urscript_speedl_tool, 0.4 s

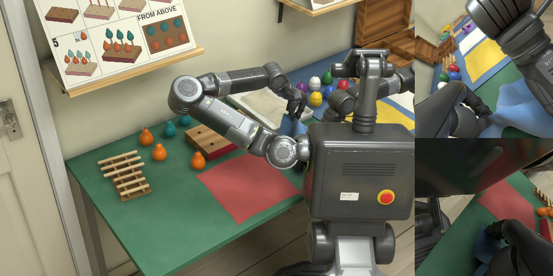R 369 1063 1205, 6 100 5, -82 8 -57, 96, tips 15 -12 123, 21 106 124, 4 104 126, -12 107 122, -28 101 104. L 307 976 1340, 0 100 0, -85 0 -53, 0, tips 14 -41 124, 22 -50 125, 7 -50 126, -12 -47 121, -28 -49 110. Base. Camera 1083, 0 62 78, 100 0 0

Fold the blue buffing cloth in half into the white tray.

speedl(in_tool([-0.001, 0.033, -0.003, 0.00, 0.00, 0.00]), a=5) # right
rq_move(0) # right
set_thumb([0.000, 0.000, 0.000]) # right
set_index([0.000, 0.000, 0.000]) # right
set_middle([0.000, 0.002, -0.001]) # right
set_ring([0.000, 0.000, 0.000]) # right
set_little([0.000, 0.000, 0.000]) # right
speedl(in_tool([0.000, 0.000, 0.000, 0.00, 0.00, 0.00]), a=5) # left
rq_move(255) # left
set_thumb([0.000, 0.000, 0.000]) # left
set_index([0.000, 0.000, 0.000]) # left
set_middle([0.000, 0.000, 0.000]) # left
set_ring([0.000, 0.000, 0.000]) # left
set_little([0.000, 0.000, 0.000]) # left
set_base([0.000, 0.000, 0.000])
